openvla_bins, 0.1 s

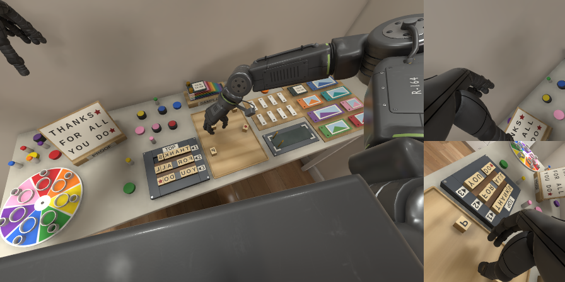R 22 -45 593, 16 42 89, -94 35 0, 31, tips 12 17 104, 20 62 105, 6 61 105, -8 34 55, -18 33 49. L -346 -169 310, 0 48 88, 22 86 -47, 81, tips 13 10 103, 18 -89 104, 3 -90 105, -11 -90 102, -24 -88 86. Base. Head -13 61. Camera 586, 0 -48 -88

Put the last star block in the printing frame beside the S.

142 123 131 124 111 108 99 128 128 128 128 128 128 128 128 128 128 128 128 128 128 128 128 128 128 128 128 128 255 128 128 128 128 128 128 128 128 128 128 128 128 128 128 128 128 128 128 128 128
